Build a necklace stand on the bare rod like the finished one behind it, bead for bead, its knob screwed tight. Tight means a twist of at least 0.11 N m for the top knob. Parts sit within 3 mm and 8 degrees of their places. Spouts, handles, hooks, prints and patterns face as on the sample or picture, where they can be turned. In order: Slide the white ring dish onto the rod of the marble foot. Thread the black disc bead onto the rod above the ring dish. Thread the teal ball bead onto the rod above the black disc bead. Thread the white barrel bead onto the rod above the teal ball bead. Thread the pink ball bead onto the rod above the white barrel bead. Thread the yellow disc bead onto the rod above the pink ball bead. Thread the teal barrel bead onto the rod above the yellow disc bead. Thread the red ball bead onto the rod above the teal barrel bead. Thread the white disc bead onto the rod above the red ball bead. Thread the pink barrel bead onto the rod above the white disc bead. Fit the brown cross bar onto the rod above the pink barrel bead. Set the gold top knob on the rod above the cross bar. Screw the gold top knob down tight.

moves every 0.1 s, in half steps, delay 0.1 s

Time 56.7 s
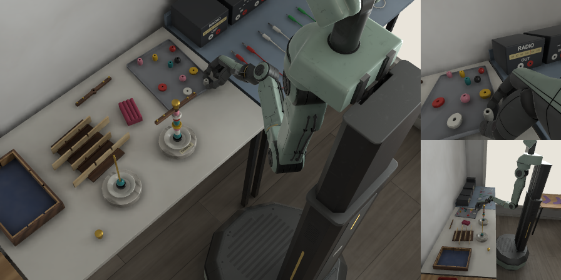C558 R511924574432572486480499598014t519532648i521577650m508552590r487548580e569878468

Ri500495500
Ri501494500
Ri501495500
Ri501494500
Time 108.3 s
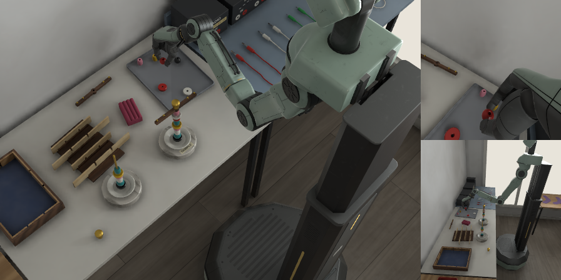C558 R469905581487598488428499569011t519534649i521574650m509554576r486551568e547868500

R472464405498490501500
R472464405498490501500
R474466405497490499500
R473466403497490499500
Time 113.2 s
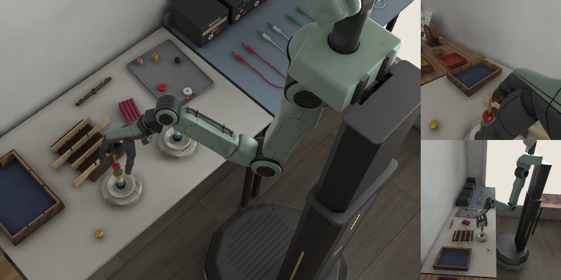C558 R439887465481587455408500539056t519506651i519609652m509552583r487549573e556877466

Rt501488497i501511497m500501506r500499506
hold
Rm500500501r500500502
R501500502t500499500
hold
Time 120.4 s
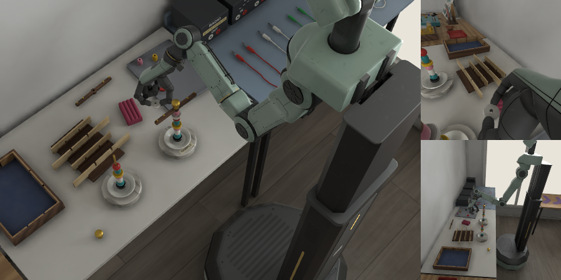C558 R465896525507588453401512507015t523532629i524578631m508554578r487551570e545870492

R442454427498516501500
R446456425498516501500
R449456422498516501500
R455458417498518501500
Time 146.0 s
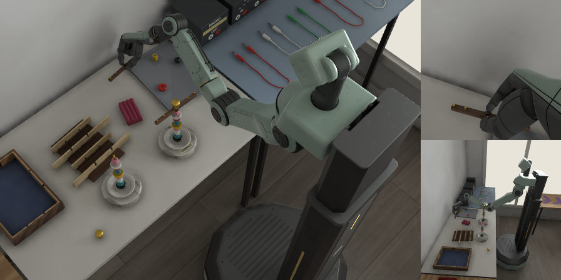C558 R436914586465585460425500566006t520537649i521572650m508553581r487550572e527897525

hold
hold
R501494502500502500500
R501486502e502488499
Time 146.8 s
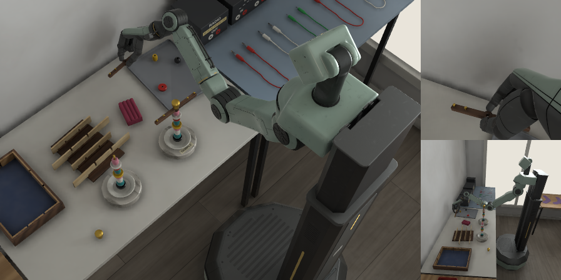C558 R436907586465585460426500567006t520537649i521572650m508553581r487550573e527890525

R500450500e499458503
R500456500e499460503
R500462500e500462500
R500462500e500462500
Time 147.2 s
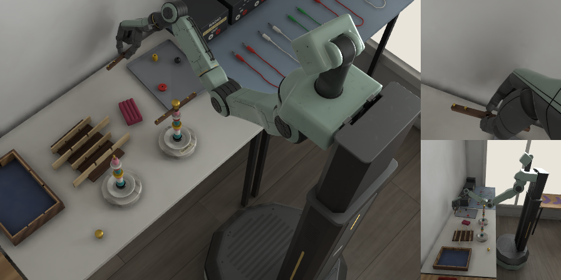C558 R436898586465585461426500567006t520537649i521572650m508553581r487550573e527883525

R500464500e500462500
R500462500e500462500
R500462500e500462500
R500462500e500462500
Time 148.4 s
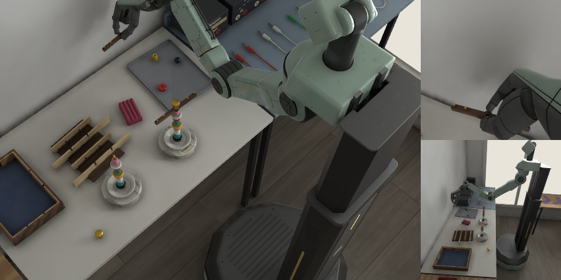C558 R436872586465585461426500567006t520537649i521572650m508553581r487550573e527857525

R500464500e502464499
R499464498e502464499
R499462498e502462499
R500460500e500460500
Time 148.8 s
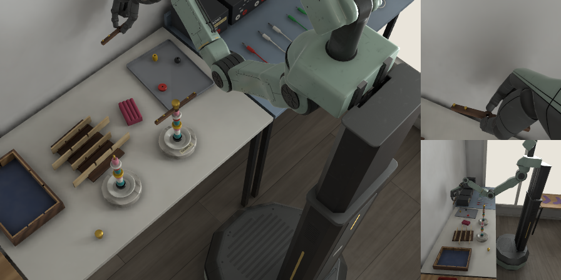C558 R436864586465585460426500567006t520537649i521572650m508553581r487550573e527849525

R502460499e500460500
R502462499e502460499
R500470500e502462499
R500478500e502470499
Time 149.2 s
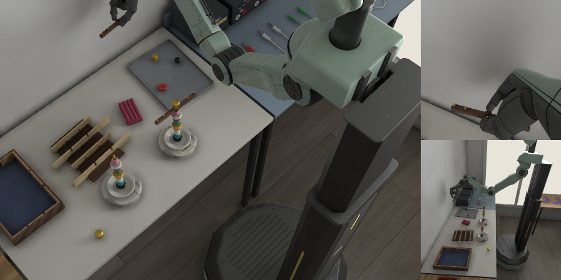C558 R436854586465585461426500567006t520537649i521572650m508553581r487550573e527838525

R500486500e502484499
hold
hold
R500490485
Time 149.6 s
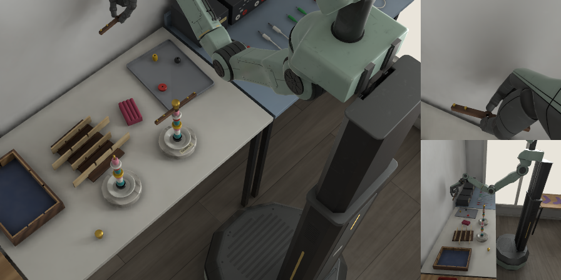C558 R436852586465585461426500567006t520537649i521572650m508553581r487550573e527835525

R501482462501498502500
R502490434
R501502412t501505499i500495499
R500508400499498498500i501494499
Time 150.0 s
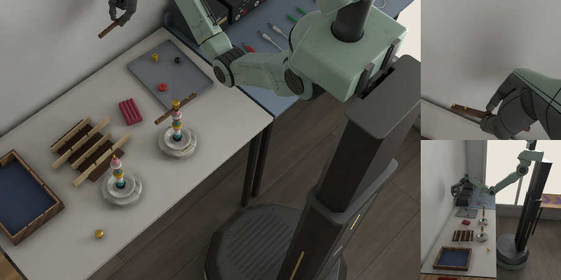C558 R436850578464585461425499567006t520537649i521572650m508553581r487550573e528840520

R501512397499496498500t501506499i501493498m500500499r500500499
R503514396t501507498i501492497m500500498r500501498
R503512396498496501500t501508498m500500497r500501497
R502510394t502509498m500500497r500501497
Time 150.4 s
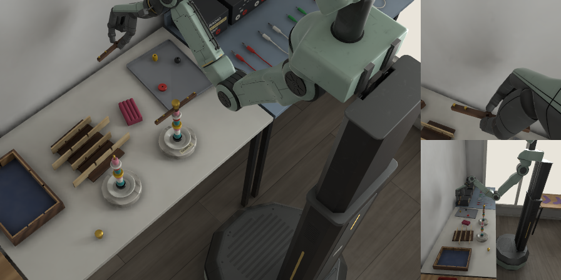C558 R437853556465585461425499566006t521537649i521571650m508553581r487550572e532851506

R501510393498496501500m500501497r500501497
R499510393497496499500
R500510395497496499500
R501510397500496500500
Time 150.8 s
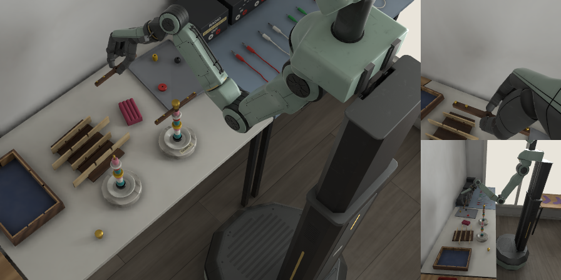C558 R438855532466585460423499564006t522537649i521571650m508554577r487552568e536859492

R502508394500496500500
R502508394497496499500
R501510397497496499500
R501512397500496500500
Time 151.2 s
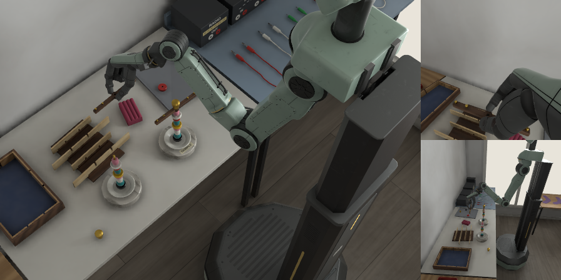C558 R439857509467585459422500563006t522537649i521571650m508554577r487552568e542863480

R502510394500496500500
R502508394
R501506397498498501500
R502512403498496501500
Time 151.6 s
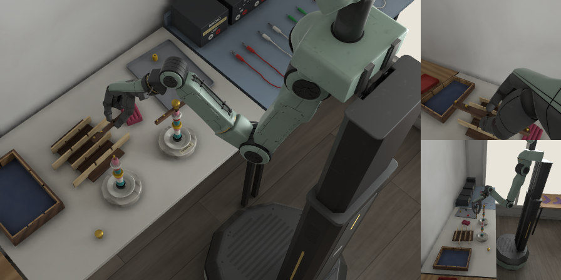C558 R440859485468585459421499561006t522537649i521571650m508554577r487552568e548866470

R502520414
R501528443
R500530470t500508498i501492498m500500499
R502520488t499507498i501493498
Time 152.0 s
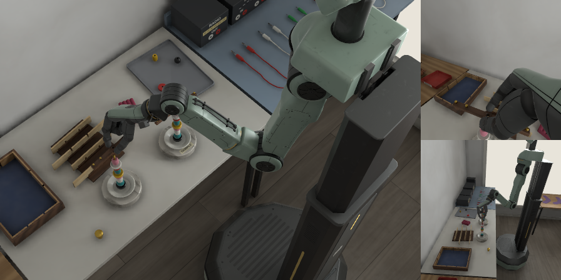C558 R440863467468585458420499560006t522537649i521571650m508554577r487552568e554868465

Rt499505499i500496499m500499501r500499501
Rt500504499m500499503r500499503
Rm500499504r500499503
R498500501m500500504r500499503
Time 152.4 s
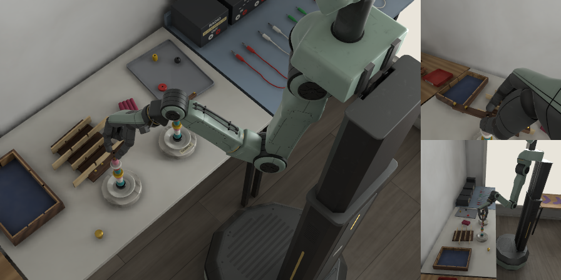C558 R441866465468585458420500560007t521537649i521572650m508553577r487551569e556868464

R496502502
R497506503500502500500
R499508503
R500508500
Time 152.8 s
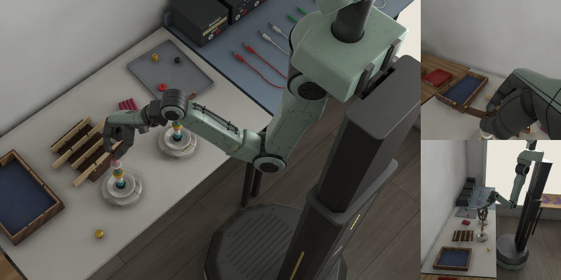C558 R440867466468585458420500560007t521537649i521572650m508553581r487550572e556868465

R500510500
R500510500
R500510500
R500508500
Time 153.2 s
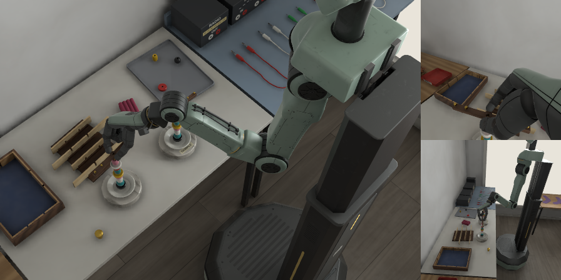C558 R440869466468585458420500560007t521537649i521572650m508553581r487550572e557868464

R500508500
R500510500
R500510500
R500508500
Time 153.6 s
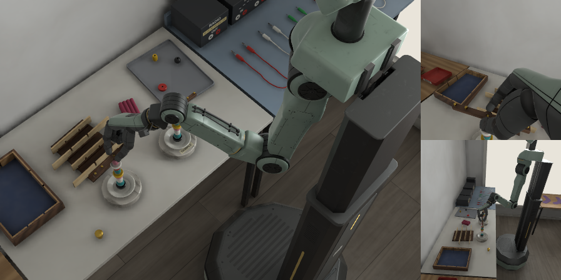C558 R440871466468585458420500560007t521537649i521572650m508553581r487550572e559868464

R500508500
R500508500
R500506500
hold
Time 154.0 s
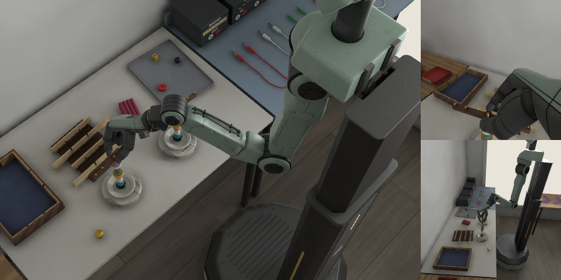C558 R440873466468585458420500560007t521537649i521572650m508553581r487550572e560868464

hold
hold
R500500500t500503499i500498499
R500502500t501500500i500499500
Rt500499500i500501500
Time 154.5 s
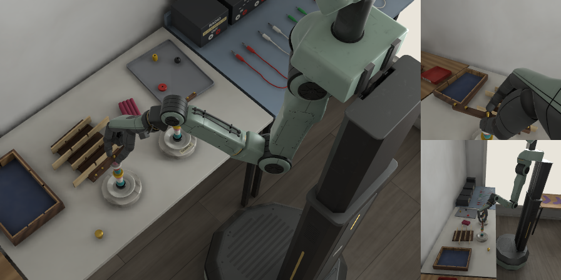C558 R440873466468585458420500560007t521537649i521572650m508553581r487550572e560868464

R500502500
Rt500499500i500501500
R500498500t500499500i500502500
R500490500t500495500i499506500
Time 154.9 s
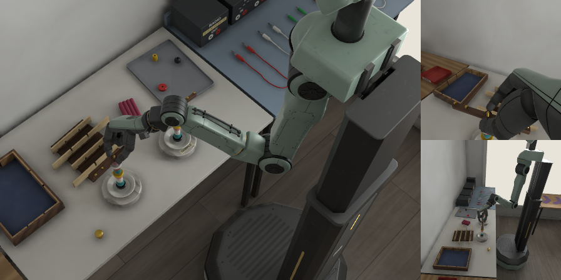C558 R440874466468585458420500560009t521535649i521573650m508553581r487550572e560868464

R500482500t499493500i498509500m500499504r500499504
R500476500t499492500i499510500m500498505r500499506
R500474500t499496500i499506500m499500506
R500476500m499500503r500500503
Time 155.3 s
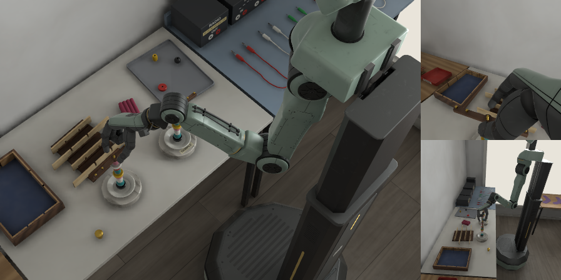C558 R440869466467585458420500561021t520527649i520584650m508552586r487549577e558868464

R500482500m500501503r500500502
R500490500m500500502
hold
hold
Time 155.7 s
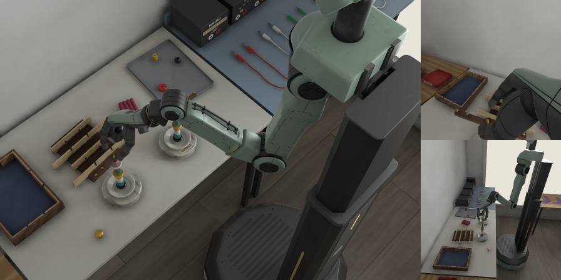C558 R440866466468585458420500561023t520527649i520585650m508552589r487549579e556868465

hold
R499488498501496497500
R496480491505492496500
R478494468510486493500
R459512441515480489500
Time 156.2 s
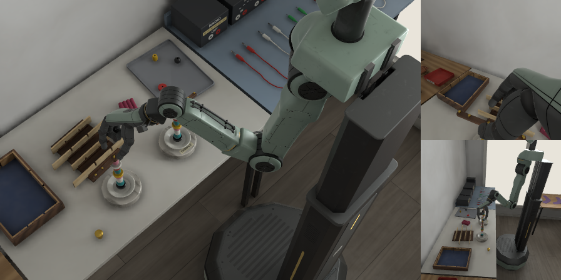C558 R439864464471586459418500557023t520527649i520585650m508552589r487549579e553867465

R447518427517478488500
R441518425518476490500
R438524433516472491500
R439532446515472494500
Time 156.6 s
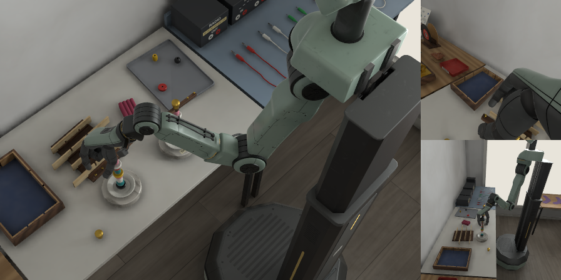C558 R426869447487594468408501538023t520527649i520585650m508552589r487549579e536863461

R443548459515472495500
R451562467515470495500
R469570468514470498500
R489574464515472500500
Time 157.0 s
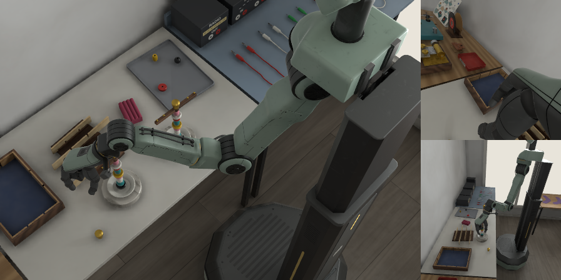C558 R417880439497597477402501519023t520527649i520585650m508552589r487549579e528860459

R512574458515472500500
R529570452515472500500
R534568453516472502500
R529568457517472504500
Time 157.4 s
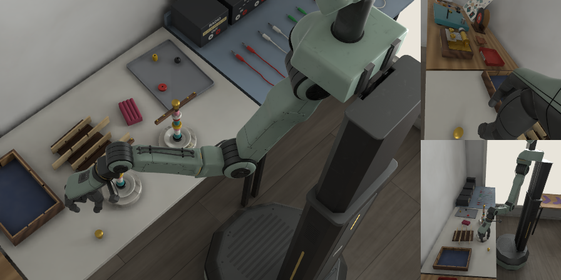C558 R420896430501599489400501498023t520527649i520585650m508552589r487549579e531861456

R522570466514476503500
R516570478512482502500
R508558488507488501500
R505542496
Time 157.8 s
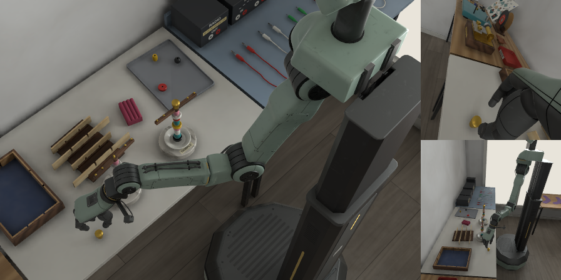C558 R425911424501600500402501481023t520527649i520585650m508552589r487549579e536863454

R502522499
hold
hold
hold
hold
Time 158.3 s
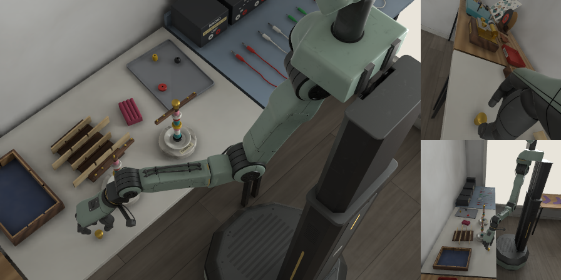C558 R425915423500600500402500480023t520527649i520585650m508552589r487549579e537863454

R503518501500498500500
R503534503
R503538503
R500530500
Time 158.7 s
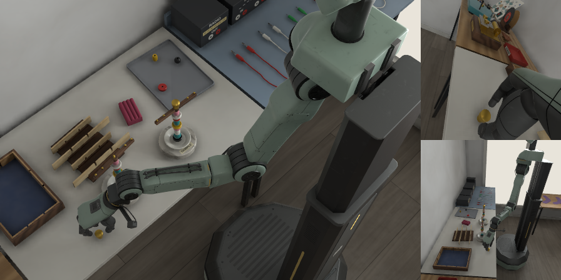C558 R426920424501600500402501479023t520527649i520585650m508552589r487549579e537863455

R500518500
hold
hold
hold
Rt500506500i501496500
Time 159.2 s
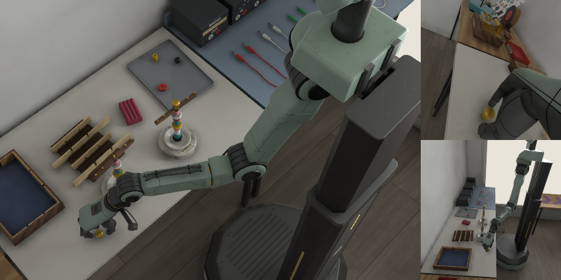C558 R426924424500600500402500479023t520527649i520585650m508552589r487549579e538863455

Rt500507500i501494500
Rt500507500i501494500
Rt500506500i500494500
Rt500505500i500497500
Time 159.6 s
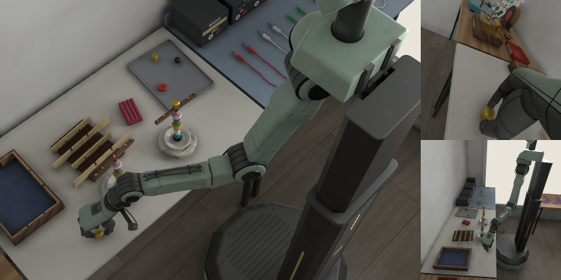C558 R426924424500600500402500479013t520534649i521580650m508552590r487549579e538863455

Rt500506500i499500500
Rt500504499i501495499m500500499
Rt500507498i501490498m500500497r500500497
R500490500t500506497m500500496
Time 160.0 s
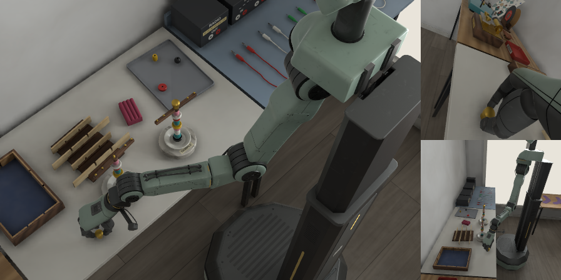C558 R426924424500600500402500479009t520537649i521578651m508552589r487549579e538863455

R501470502t501509497i502489497m500500496r500500496
R502446506i501491498m500500496r500500497
R506426513500498500500i501491498m500500496r500500497
R511412519500496500500m500500496r500500497
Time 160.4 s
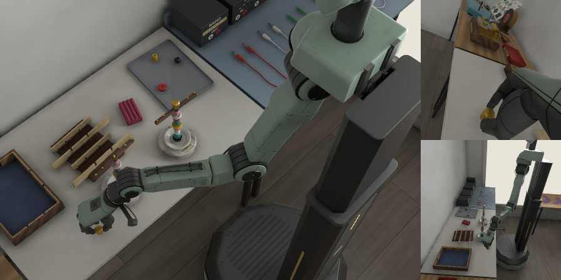C558 R426915425500600500402500479009t519536649i521577650m508552584r487549574e538864455

R517406523500494500500
R523404523500492500500m500500496r500501497
R527402521502492499500
R529404522502492499500m500500497r500501497
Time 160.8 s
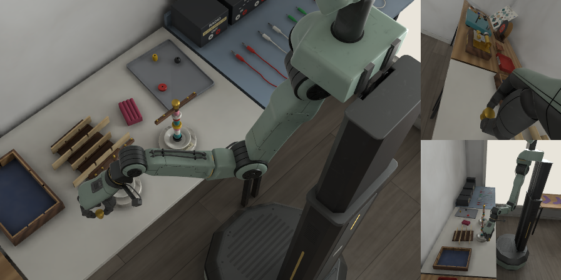C558 R430894430499600500403499474009t519537649i521577651m508553579r487549571e539864457

R532408530502492499500m500501498
R532416543501490497500r500501498
R529426562499490498500
R523436577499492498500
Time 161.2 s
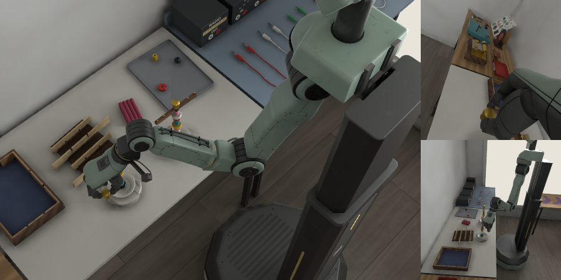C558 R436875438498600501405498468010t519537649i521577651m508554576r487551568e537864459

R517444584498494496500
R511450585498496496500
R508458584499496498500
R505478567
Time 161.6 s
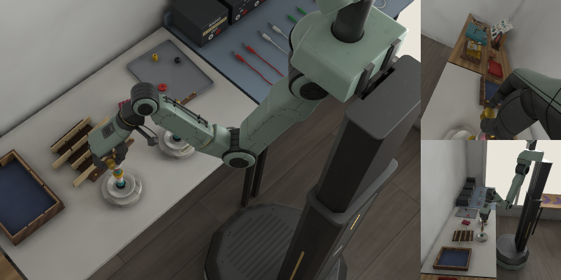C558 R440863456499600499407499464010t519537649i521577651m508554576r487551568e533862465

R503506542
R502518521
R501510506
hold
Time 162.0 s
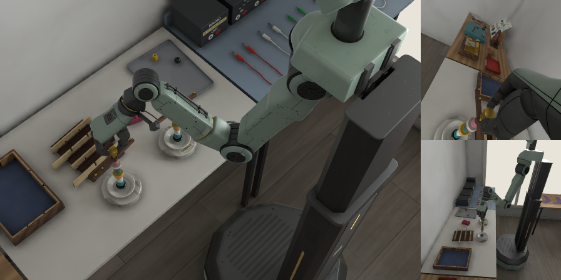C558 R440864464499600499407499463010t519537649i521577651m508554576r487551568e532861469

hold
hold
R498502501502500499500
R496506502
R498506501
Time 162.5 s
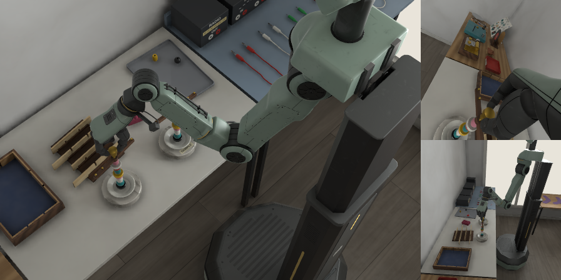C558 R440864464500600500407500463010t519537649i521577651m508554576r487551568e532861469

R500506500499500498500
R500508500
R500508500
R500506500
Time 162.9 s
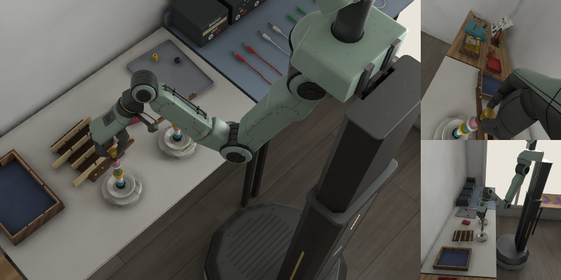C558 R440865464501600500407501463010t519537649i521577651m508554576r487551568e532861469

R500506500
R501506502
hold
R500502500
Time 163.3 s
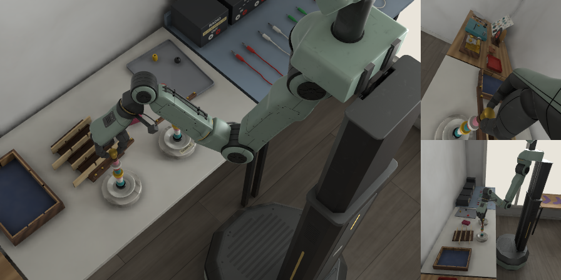C558 R440867464501600500407500463010t519536649i521576650m508554576r487551568e533862469

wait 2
Rt501503499i501497499m500500501r500500501
Rt500496500i500504500m500500503r500499502
Rt498496500i502504500m500500504r500499503
Rt492498500i507502500r500499503
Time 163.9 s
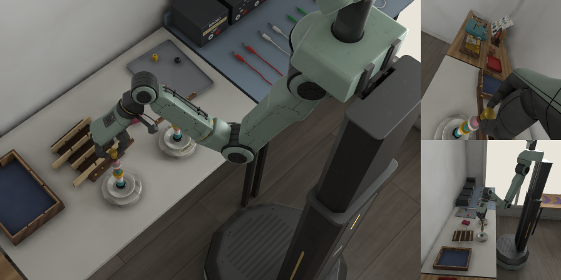C558 R440867464501600500407500463013t519534649i521578650m508553578r487550569e533862469

Rt486503500i513497500m500500502r500500503
Rt484508500i514493500m500500502
Rt490509500i509492500m500500502r500500502
Rt498509500i502492500m500500502
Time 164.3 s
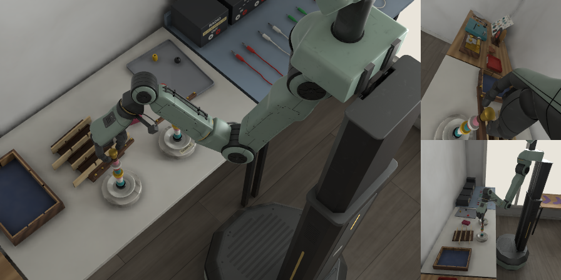C558 R440867464501600500407501463008t503537649i536575651m508553582r487550573e533862469

Rt506509499i497491498
Rt508509499i494491498r500500501
Rt508505500i495494498m500500501
Rt508504500i496495498
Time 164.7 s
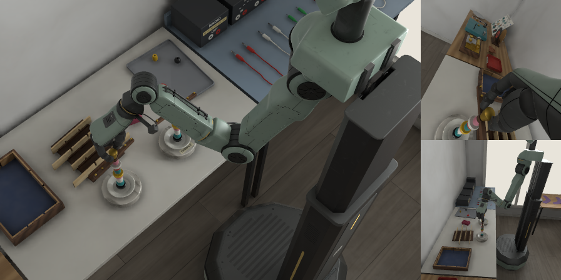C558 R440867464501600500407501463000t504544649i535569651m508553583r487550574e533862469

Rt509504500i496495498
Rt510504499i495496498
Rt511504499i494496498r500500501
Rt512505498i493495497
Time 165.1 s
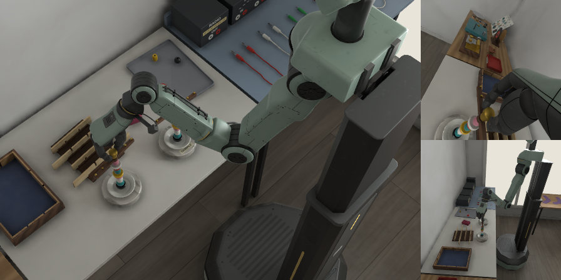C558 R440867465501600500407500463004t507540649i531572651m508553584r487550574e533862469

Rt511506498i493494498m500500501
Rt510508498i494493498
Rt509509498
Rt504499499i498501499
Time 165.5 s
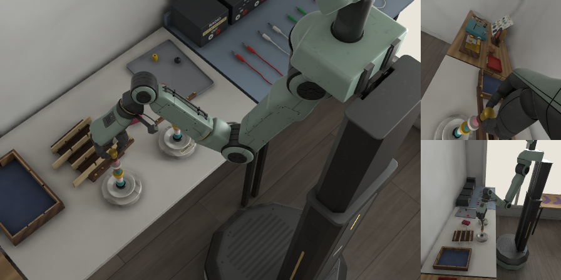C558 R440867465501600500407500463009t517536649i522576651m508553585r487550575e533862469

Rt502496499i500504499
Rt500496500i500504500
Rt495498500i505503500
Rt489502500i511499500
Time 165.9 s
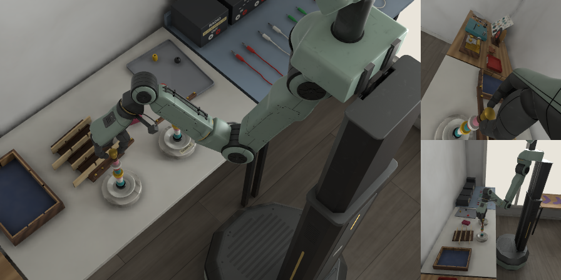C558 R440867464501600500407500463015t519532649i521580650m508553585r487550575e533862469

Rt485507500i515494500
Rt486508500i512492500
Rt494508500i505492500
Rt503509499i498491499
